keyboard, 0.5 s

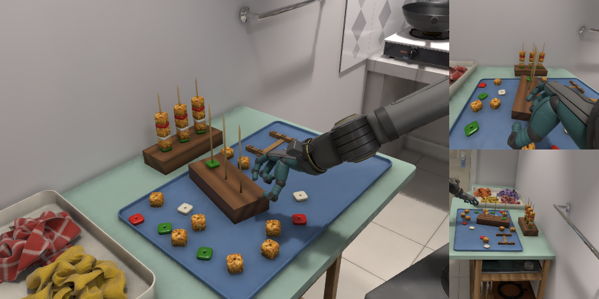R 42 466 629, -59 78 -18, -28 1 96, 30, tips 13 10 91, 13 69 91, 5 37 62. Base. Camera 578, -2 51 86, 100 5 0

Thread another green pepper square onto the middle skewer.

> a72 f61 s43 i2 e11 l8 x1
